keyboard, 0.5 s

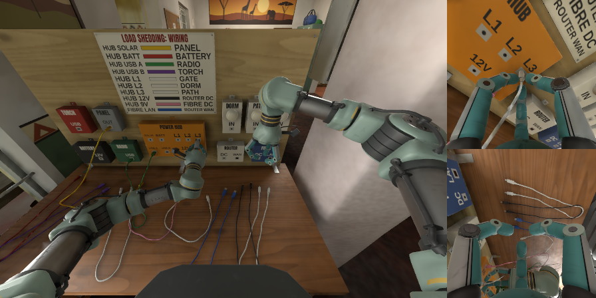R 147 361 430, 0 100 0, -53 1 -85, 29, tips 0 -23 132, 20 11 133, -19 11 133. L -121 395 573, -4 -3 100, 18 -98 -2, 14, tips 0 16 145, 12 -7 145, -12 -7 145. Base. Head 0 36. Camera 609, 0 59 81, 100 0 0

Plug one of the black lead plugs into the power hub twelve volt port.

R> a46 f90 w42 e9 L> d5 r29 s47 e1 z19 thumb 0 1 0 index 2 -1 0 middle -2 -1 1
